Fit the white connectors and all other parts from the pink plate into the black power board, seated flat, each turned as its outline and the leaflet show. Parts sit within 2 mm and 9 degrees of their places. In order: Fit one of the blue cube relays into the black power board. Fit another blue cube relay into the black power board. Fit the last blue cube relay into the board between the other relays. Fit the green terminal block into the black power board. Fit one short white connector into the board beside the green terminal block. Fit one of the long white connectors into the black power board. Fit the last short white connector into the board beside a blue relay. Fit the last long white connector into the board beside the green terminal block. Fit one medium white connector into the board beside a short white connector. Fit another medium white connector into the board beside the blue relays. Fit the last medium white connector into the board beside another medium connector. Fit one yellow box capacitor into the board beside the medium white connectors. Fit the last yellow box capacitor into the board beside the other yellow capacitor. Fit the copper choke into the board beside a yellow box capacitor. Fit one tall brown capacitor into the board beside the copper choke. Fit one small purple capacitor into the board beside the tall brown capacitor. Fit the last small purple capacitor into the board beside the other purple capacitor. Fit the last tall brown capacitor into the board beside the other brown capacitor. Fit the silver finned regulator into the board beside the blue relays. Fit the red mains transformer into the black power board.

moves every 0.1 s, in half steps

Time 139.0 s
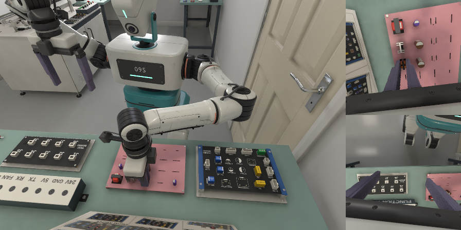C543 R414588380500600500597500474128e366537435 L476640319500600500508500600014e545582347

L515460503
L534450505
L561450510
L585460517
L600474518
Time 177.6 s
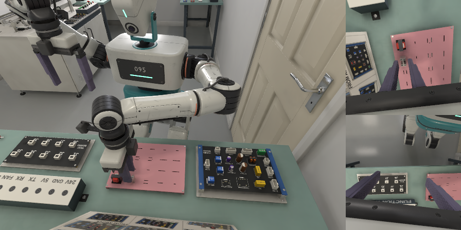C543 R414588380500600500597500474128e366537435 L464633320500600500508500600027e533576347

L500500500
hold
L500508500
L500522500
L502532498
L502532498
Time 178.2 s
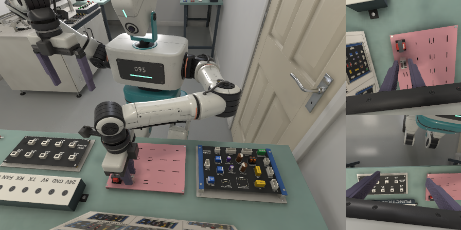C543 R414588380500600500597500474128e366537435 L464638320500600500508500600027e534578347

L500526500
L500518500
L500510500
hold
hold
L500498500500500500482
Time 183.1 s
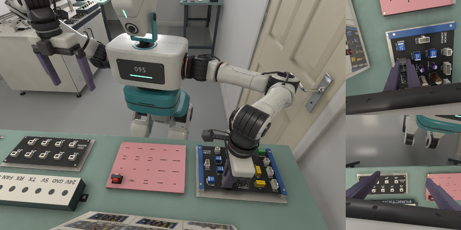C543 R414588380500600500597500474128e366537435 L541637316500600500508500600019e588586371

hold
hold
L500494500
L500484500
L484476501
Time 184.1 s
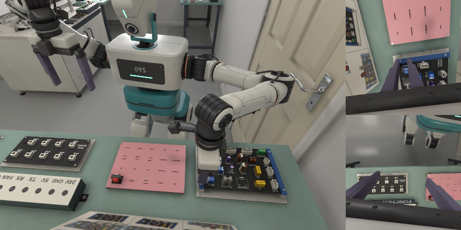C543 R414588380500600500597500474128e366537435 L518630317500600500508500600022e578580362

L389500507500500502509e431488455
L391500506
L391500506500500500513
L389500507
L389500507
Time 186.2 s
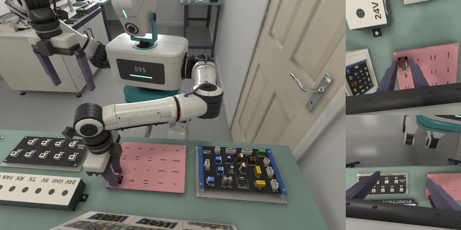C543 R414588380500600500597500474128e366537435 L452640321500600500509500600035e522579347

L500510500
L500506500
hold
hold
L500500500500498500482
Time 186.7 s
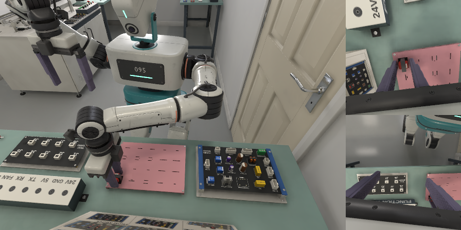C543 R414588380500600500597500474128e366537435 L452641321500600500509500600035e523580347

hold
hold
hold
hold
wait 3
L500488500500500500490
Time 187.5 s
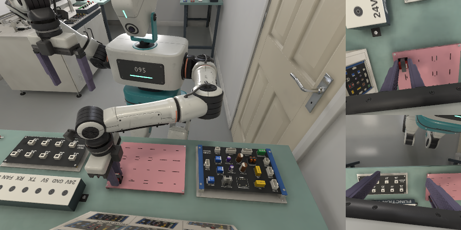C543 R414588380500600500597500474128e366537435 L452641321500600500508500600024e523580347

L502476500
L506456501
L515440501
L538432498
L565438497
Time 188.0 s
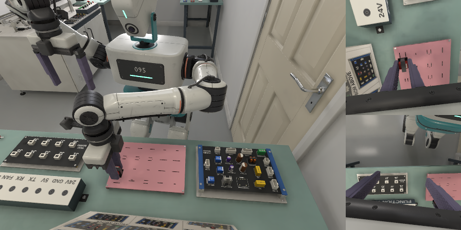C543 R414588380500600500597500474128e366537435 L456629321500600499508501600024e526574348

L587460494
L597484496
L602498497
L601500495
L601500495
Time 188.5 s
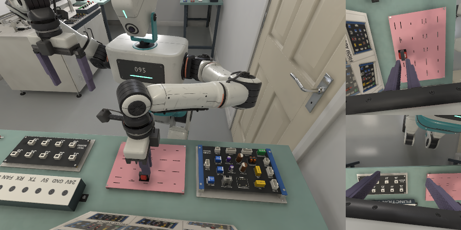C543 R414588380500600500597500474128e366537435 L482623320499600499508501600014e549574350

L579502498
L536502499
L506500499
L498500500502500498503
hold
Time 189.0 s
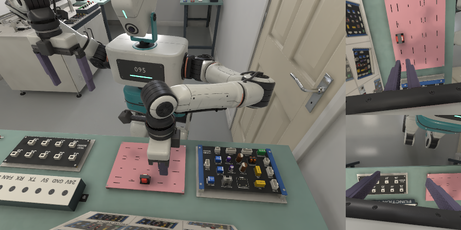C543 R414588380500600500597500474128e366537435 L492623319500600500508500600014e557575352

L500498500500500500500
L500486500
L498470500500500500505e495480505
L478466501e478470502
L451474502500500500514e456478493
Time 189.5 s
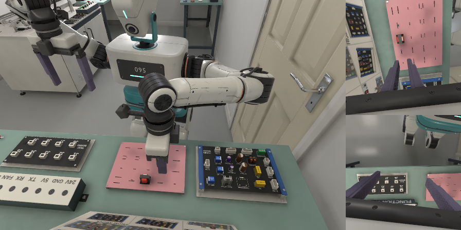C543 R414588380500600500597500474128e366537435 L491618319500600500508500600022e555571353

L433498504
L431526504
L449546502
L471552500
L490544500
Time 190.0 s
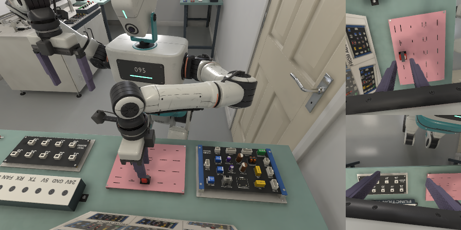C543 R414588380500600500597500474128e366537435 L476625320500600500508500600036e544573349

L498530500
L500514500
hold
L500500500
hold
L500502500
L500518500
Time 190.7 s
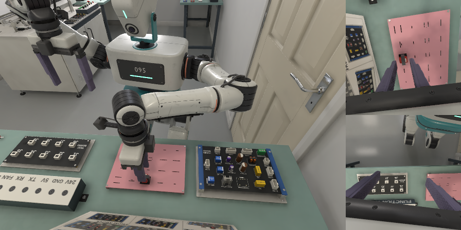C543 R414588380500600500597500474128e366537435 L476630320500600500508500600036e544575349

L500540500
L500546500
L500540498
L500528500
L500516500
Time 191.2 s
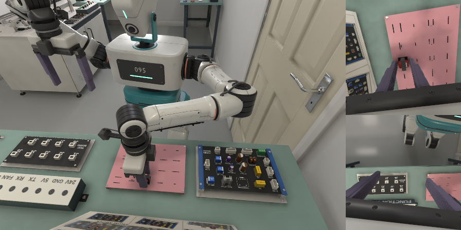C543 R414588380500600500597500474128e366537435 L476639320500600500508500600036e545580348

hold
hold
L500500500500500500480
hold
hold
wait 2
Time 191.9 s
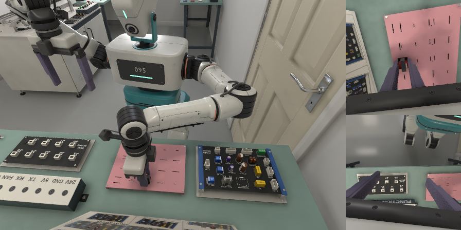C543 R414588380500600500597500474128e366537435 L476640320500600500508500600024e545580348

hold
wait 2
L500482500500500500490
L500464500
L500442500
L504432499
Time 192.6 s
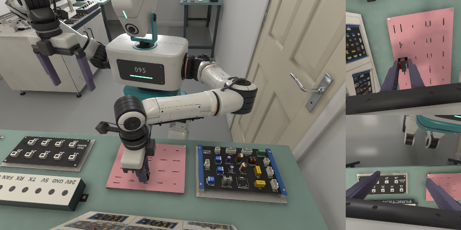C543 R414588380500600500597500474128e366537435 L476631320500600500508500600024e545577348

L531444500
L561466498e548484517
L581484496
L587494496
L589498496
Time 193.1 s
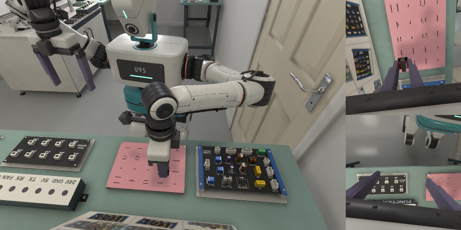C543 R414588380500600500597500474128e366537435 L494624319499600500508500600024e557574353

L589500496
L587500496
L587500496
L589500496
L589500498
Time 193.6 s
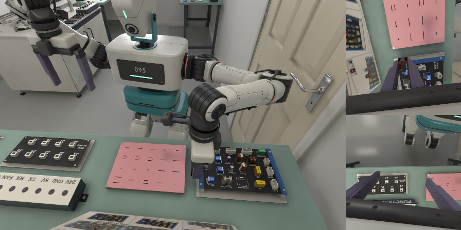C543 R414588380500600500597500474128e366537435 L519625318499600500508500600024e575579361

L587500496e548508537
L587498496e542506534
L589498496e540510535
L589502496
L587506496
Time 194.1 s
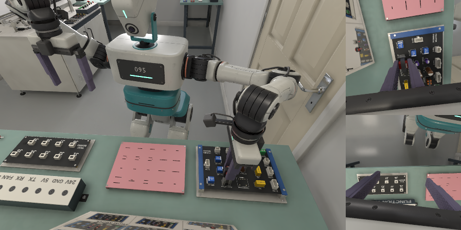C543 R414588380500600500597500474128e366537435 L543625317499600500508500600024e587582371

L581512498
L559526498
L533538499
L514536499
L504524499
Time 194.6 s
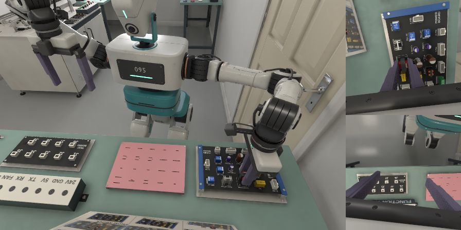C543 R414588380500600500597500474128e366537435 L554632316500600500508500600024e593586377

L500512500
hold
hold
hold
L498506498
L498512498
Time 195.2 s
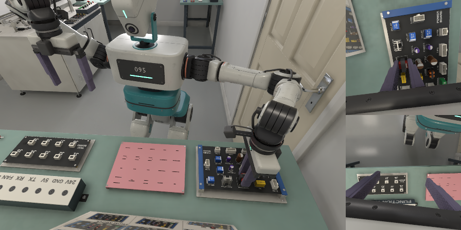C543 R414588380500600500597500474128e366537435 L554634316500600500508500600024e593587377

L500516498
L500514500
L500508500
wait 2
L500506502
L501504504
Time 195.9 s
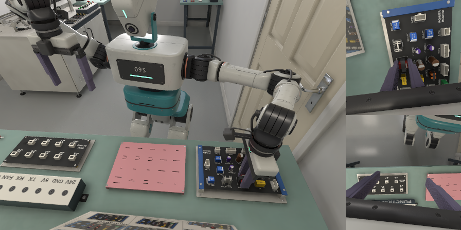C543 R414588380500600500597500474128e366537435 L554636316500600500508500600024e593588377

hold
hold
L500500502
L500502500
hold
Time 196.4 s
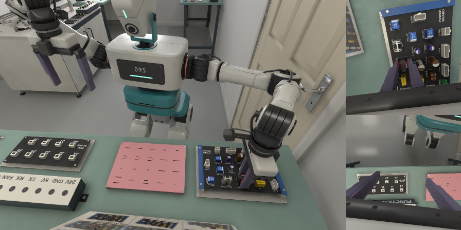C543 R414588380500600500597500474128e366537435 L554637316500600500508500600024e593588377

hold
hold
L500500500500500500510
L500500500500500500508
hold
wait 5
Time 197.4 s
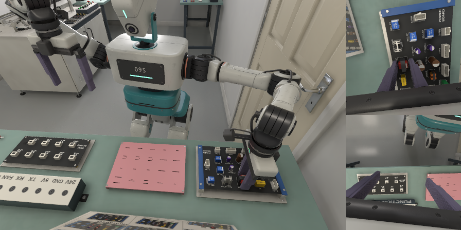C543 R414588380500600500597500474128e366537435 L554637316500600500508500600032e593588377

L500486500
L500470500
L498450500
L499434504500500500528
L501418516e493474497
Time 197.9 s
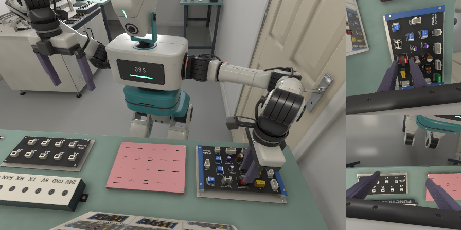C543 R414588380500600500597500474128e366537435 L554624317500600500508500600033e592585376

L500410531500500500540e498460509
L501416543500500500540e502446522
L502428551502502500540e508440537
L502442551502500500540e508446541
L503452544500500500525e506454538
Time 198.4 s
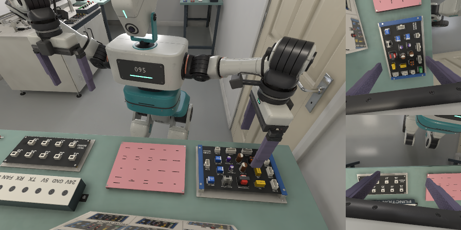C543 R414588380500600500597500474128e366537435 L554605329500600500508500600128e593572383

L501466533e504468528
L500478518e501480516
L500490508e499490506
Le498496502
hold
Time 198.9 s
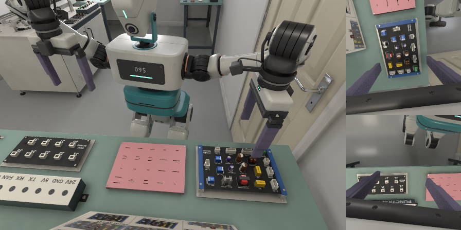C543 R414588380500600500597500474128e366537435 L554601333500600500509500600128e594567387

hold
hold
hold
hold
hold
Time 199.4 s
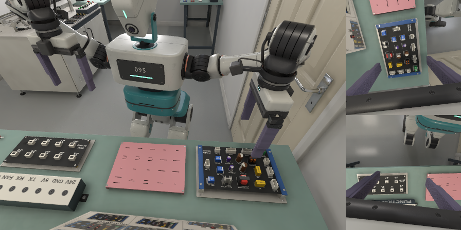C543 R414588380500600500597500474128e366537435 L554600333500600500509500600128e594567387

hold
hold
hold
hold
hold
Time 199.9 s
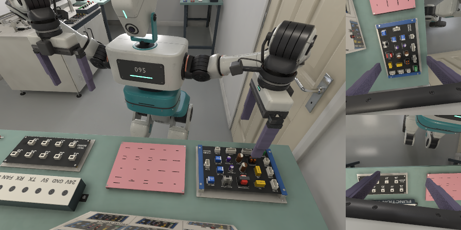C543 R414588380500600500597500474128e366537435 L554600333500600500509500600128e594567387

done
